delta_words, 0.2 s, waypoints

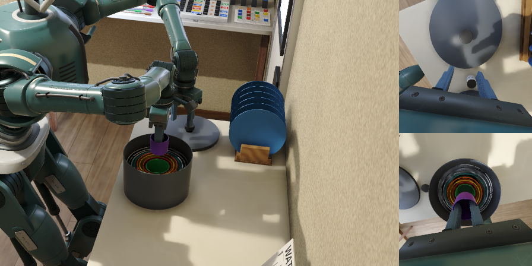R -39 908 1293, 0 100 0, -8 0 -100, 21. L 23 982 1518, 1 100 -1, 82 -1 -57, 52. Base. Camera 1081, 5 56 83, 100 -8 0

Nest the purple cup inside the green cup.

R down 30 open 4 L down 1 cw 1 B500500500
